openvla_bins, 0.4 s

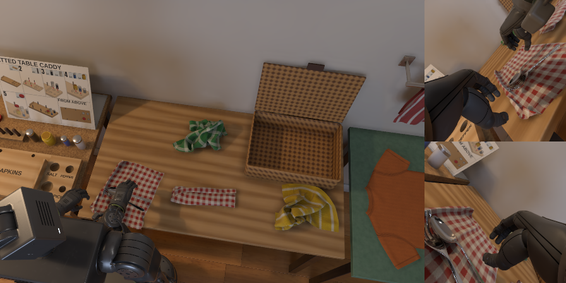R -337 198 1410, 17 6 98, 6 -100 5, 25, tips 12 20 104, 18 58 105, 3 58 105, -11 58 102, -24 60 92. L -506 239 1383, 14 23 96, -52 84 -13, 29, tips 13 -18 104, 18 -60 105, 3 -60 106, -10 -60 103, -23 -62 92. Base. Camera 1420, 1 -45 -89

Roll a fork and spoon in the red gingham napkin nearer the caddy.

143 132 113 111 101 104 79 128 128 128 128 128 128 128 128 128 128 128 128 128 128 128 128 128 128 128 128 128 91 128 128 128 128 128 128 128 128 128 128 128 128 128 128 128 128 128 128
